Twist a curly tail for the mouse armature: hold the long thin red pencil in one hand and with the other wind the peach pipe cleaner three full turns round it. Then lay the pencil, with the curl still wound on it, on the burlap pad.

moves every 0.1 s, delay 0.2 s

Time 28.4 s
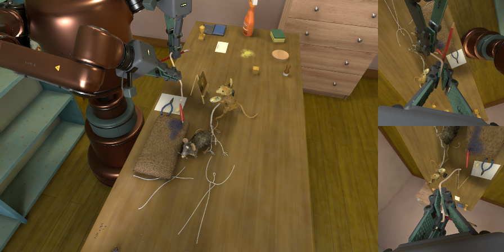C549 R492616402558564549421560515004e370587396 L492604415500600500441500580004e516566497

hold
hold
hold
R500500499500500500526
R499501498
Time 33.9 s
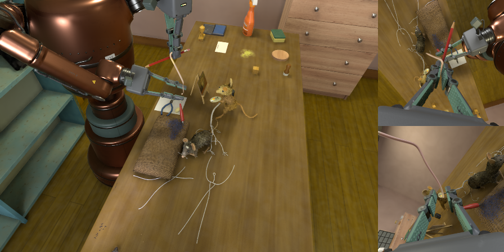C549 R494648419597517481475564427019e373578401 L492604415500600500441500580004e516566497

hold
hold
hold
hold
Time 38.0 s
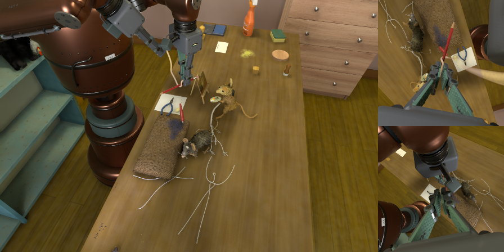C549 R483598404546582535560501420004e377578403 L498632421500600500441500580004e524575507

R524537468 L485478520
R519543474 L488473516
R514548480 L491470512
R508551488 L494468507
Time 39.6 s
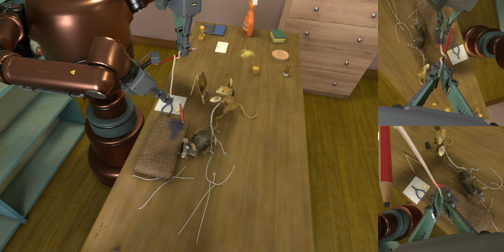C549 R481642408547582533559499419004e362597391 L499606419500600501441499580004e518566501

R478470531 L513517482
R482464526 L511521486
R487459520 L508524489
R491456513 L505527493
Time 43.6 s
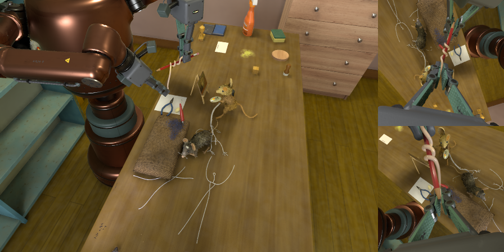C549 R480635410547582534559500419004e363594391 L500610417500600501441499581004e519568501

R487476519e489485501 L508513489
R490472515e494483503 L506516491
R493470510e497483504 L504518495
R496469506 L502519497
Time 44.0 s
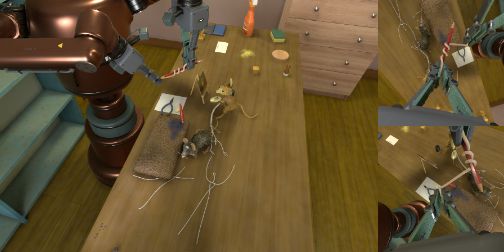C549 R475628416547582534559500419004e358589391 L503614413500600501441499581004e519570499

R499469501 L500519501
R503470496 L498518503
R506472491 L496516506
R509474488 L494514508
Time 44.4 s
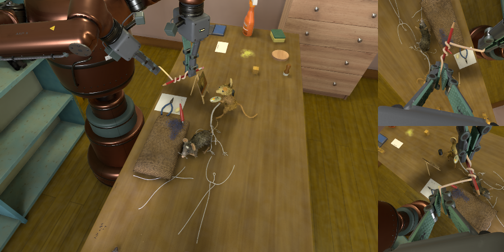C549 R474618417546582534559500419004e359584393 L504620413500600500441500581004e520572499

R511478484 L492512511
R513482482 L491511512
R515487480 L491508513
R516493478 L490505514
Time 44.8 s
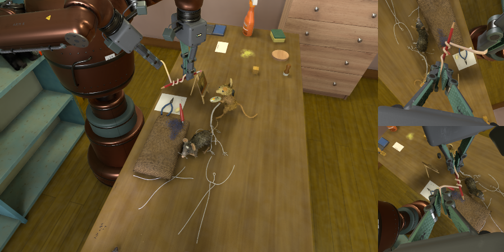C549 R478611412546582534559501419004e364582396 L501624416500600500441500580004e522573502

R516498478 L490501514
R515503478 L490498514
R514508480 L491494513
R512513481 L492492512
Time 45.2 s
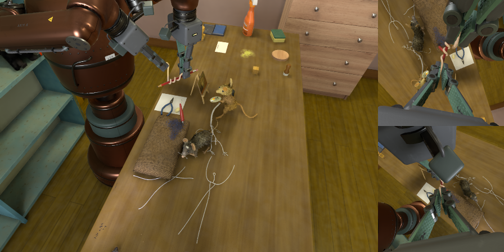C549 R483610405546582535559501420004e371582398 L498625420500600500440500580004e523573505

R510517484 L493489510
R508520487 L494488508
R505522490 L496486506
R501523494 L498485504
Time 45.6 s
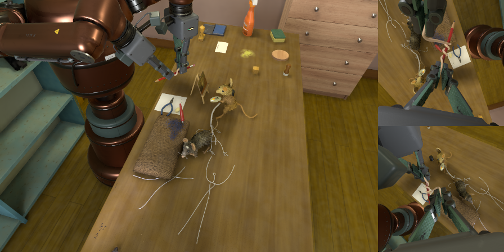C549 R487615400546582534559501419004e376586399 L496622423500600500440500580004e523572507

R496523497 L502485502
R491522500 L505486500
R486519503 L507488498e497495500
R484515506 L509490497e497495499
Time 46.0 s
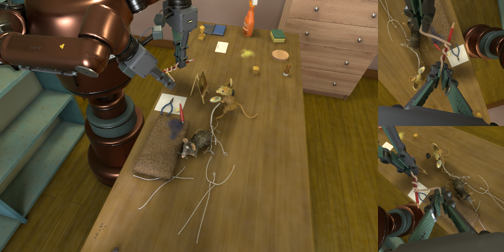C549 R487622398546582534559500419004e374590397 L496618424500600500441500580004e523571508

R483511509 L509492495
R484507511 L509494494
R486504512 L508496494
R488503512 L507498493
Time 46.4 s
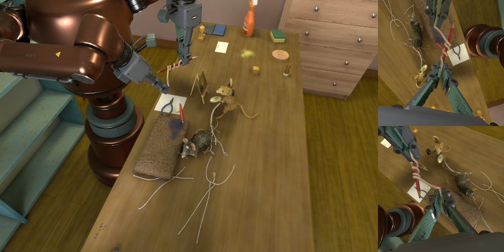C549 R482626400547582534559500419004e367591394 L499615423500600500441500580004e522569507

R490501511e487496497 L506500493
R491499511 L505501494
R494498508 L503501496
hold
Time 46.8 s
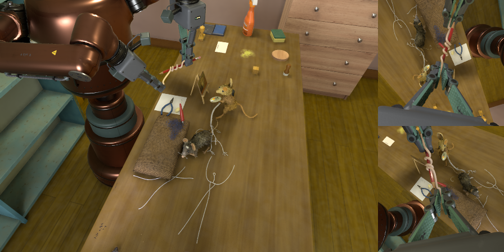C549 R478627404547582534559500419004e363591392 L502615421500600500441500580004e521570505

hold
hold
hold
R500500501500500500536
hold
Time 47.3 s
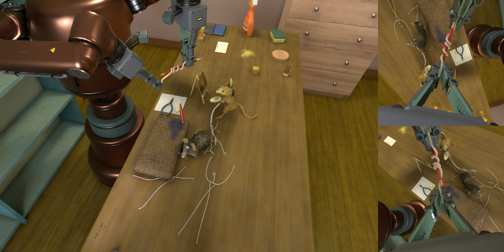C549 R477627405546582534559500419004e362590392 L502615420500600500441500580004e521570505

hold
hold
hold
R499499500
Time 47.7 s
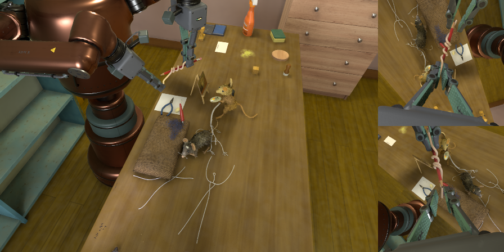C549 R477627405546582534559500419027e362590392 L502615420500600500441500580004e521570505

hold
hold
R497497498
R491493494
R484487487
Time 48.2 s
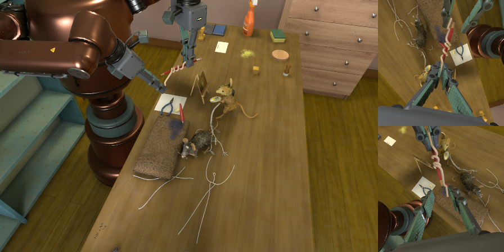C549 R477627405546582534559500419040e362590392 L502615420500600500441500580004e521570505

R477482479
R473478468 L496506496500498499500
R472477458 L490517489499493497500
R474478450 L483532481499487495500
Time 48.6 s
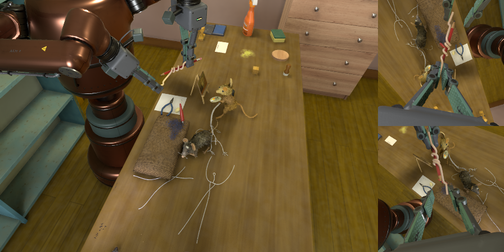C549 R472623401546582534559500419040e357589391 L502615420500600500441500580004e521570505

R477480445 L478544473497482494500e493505476
R480482446 L474552469496479493500e491507471
R483483449 L473556468495477493500e489509467
R486485455 L472557468495477492500e487512464
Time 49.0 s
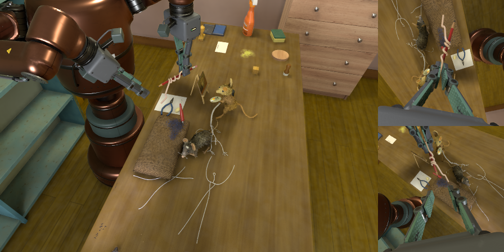C549 R465616384547582534559500419040e356588391 L497625414505600500430504571004e519572498

R489488460 L472558468494477492500e484514461
R491491467 L472559470494477492500e482516460
R492493474 L473560475493477493500e484519464
R495494483 L476559482493479494500e486519469
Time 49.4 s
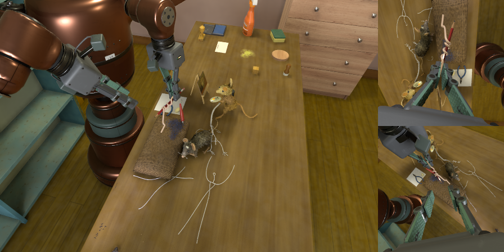C549 R460611370546581535559500419040e363587393 L489643403515599497415514551004e515576485

R497496491 L480557489493481494500
R499498497 L484551495494486496500
L488544499
R500499499500500500500 L491535501
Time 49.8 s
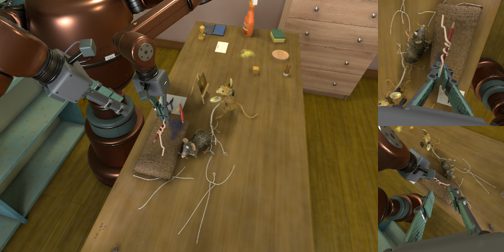C549 R459610364546582534559500419040e367586395 L481662397523597495407524528004e510582475

R500499500 L494526502
L496517501
hold
hold
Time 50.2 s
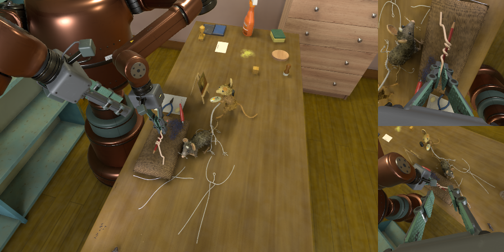C549 R459609363546582534559500419040e367586395 L478674397525597494406526523004e510587473

L499501501
hold
L500500501
hold
L500499500500500500522
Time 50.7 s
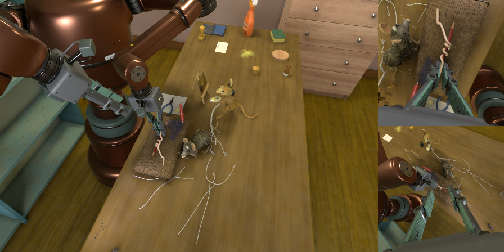C549 R459609364546582534559500419040e367586395 L478675397525597494406525523004e510588473

L500498500
L500496500
L498492501
L497486501
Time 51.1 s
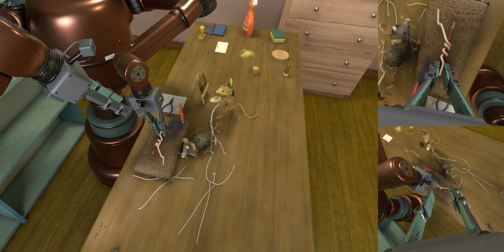C549 R459609364546582534559500419040e367586395 L478675397525597494406525523019e510588473

L494475502
L493465502
L492455502e493475505
L492450503e492472506
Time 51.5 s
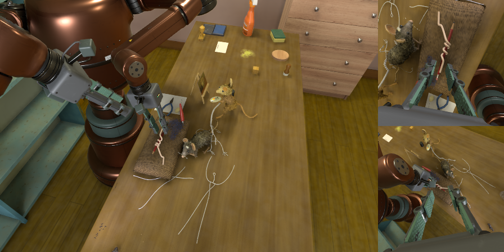C549 R459609363546582534559500419040e367586395 L476669397525597494406525523028e510585473

L493450502
L494455502
L496464501
L497472501
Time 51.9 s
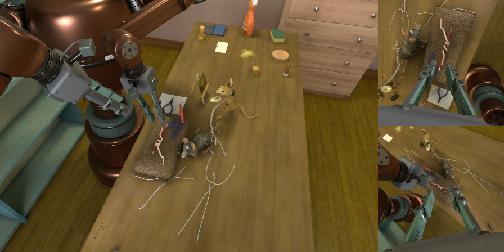C549 R459609364546582534559500419040e367586395 L474653398525597494406525523028e508577476

L498483501
hold
hold
hold
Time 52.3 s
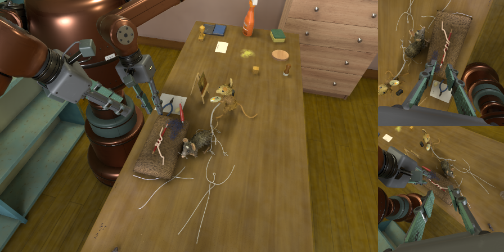C549 R459609364546582534559500419040e367586395 L473646398525597494406525523028e507574476

hold
hold
hold
hold
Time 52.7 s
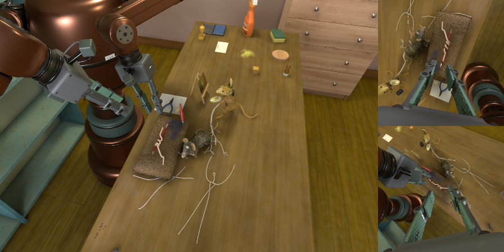C549 R459609364546582534559500419040e367586395 L473646398525597494406525523028e507574476

hold
hold
hold
hold
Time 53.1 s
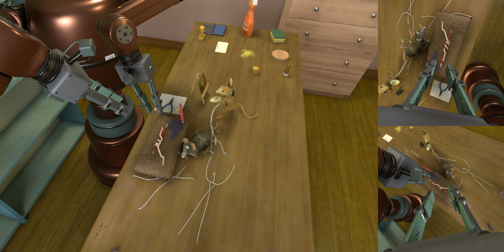C549 R459609364546582534559500419040e367586395 L473646398525597494406525523028e507574476

done
